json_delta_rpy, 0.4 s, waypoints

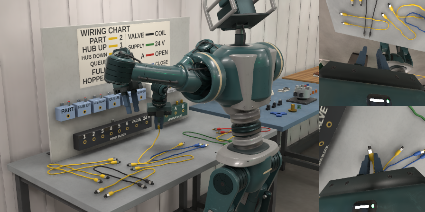R 465 -11 97, 19 -17 -97, -65 -76 0, 13. L 295 316 278, -26 0 -96, 0 -100 0, 29. Base. Camera -877 1416 723, 66 -70 -26, -73 -68 -1

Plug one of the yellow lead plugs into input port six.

{"right": {"position": {"x": 53.5, "y": 65.5, "z": -6.1}, "rotation": {"roll": 0.2, "pitch": -0.4, "yaw": 33.7}, "grip": 0.00}, "left": {"position": {"x": -0.1, "y": -0.1, "z": 0.0}}}
